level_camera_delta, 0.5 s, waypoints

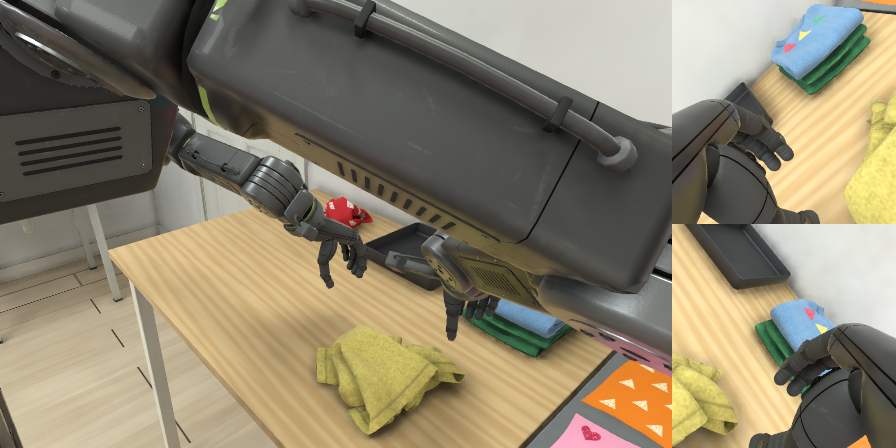R 167 404 550, -1 100 8, 48 -6 87, 40, tips 12 13 105, 18 66 105, 3 66 105, -11 66 102, -24 68 92. L 10 405 675, 8 100 -3, -84 5 -54, 41, tips 13 -12 104, 18 -66 105, 4 -67 105, -11 -67 102, -23 -69 92. Base. Camera 1311, 0 42 91, 100 1 0

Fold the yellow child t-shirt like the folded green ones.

R514583536491507499503t500499500i500501500m500501500r500502500l500503500 L467592475495431513499t500499500i500500500m500500500r500501501l500501500 B500500500
